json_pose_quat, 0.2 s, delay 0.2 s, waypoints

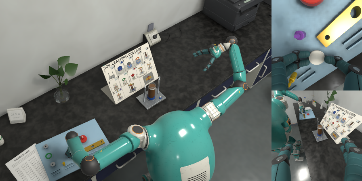R 417 -379 1145, 9 83 -55, 100 -8 4, 126, tips 0 -75 146, 12 74 147, -12 74 147. L 229 558 829, -2 1 -100, -62 -78 1, 33, tips 0 26 129, 12 -23 130, -12 -24 130. Base. Camera -676 599 2467, 59 -28 -76, -40 -92 2
{"right": {"position": [0.417, -0.379, 1.145], "rotation": [0.310, -0.641, -0.601, -0.361], "gripper": 0.126, "thumb": [0.000, -0.075, 0.146], "index": [0.012, 0.074, 0.147], "middle": [-0.012, 0.074, 0.147]}, "left": {"position": [0.229, 0.558, 0.829], "rotation": [0.001, 0.944, -0.329, -0.011], "gripper": 0.033, "thumb": [0.000, 0.026, 0.129], "index": [0.012, -0.023, 0.130], "middle": [-0.012, -0.024, 0.130]}, "base": [0.000, 0.000, 0.000]}

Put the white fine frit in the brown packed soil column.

{"right": {"position": [0.416, -0.379, 1.145], "rotation": [0.315, -0.643, -0.599, -0.359]}, "left": {"position": [0.229, 0.559, 0.852], "rotation": [0.000, 0.944, -0.329, -0.011], "gripper": 0.018, "thumb": [0.000, 0.023, 0.128], "index": [0.012, -0.021, 0.130], "middle": [-0.012, -0.021, 0.130]}}
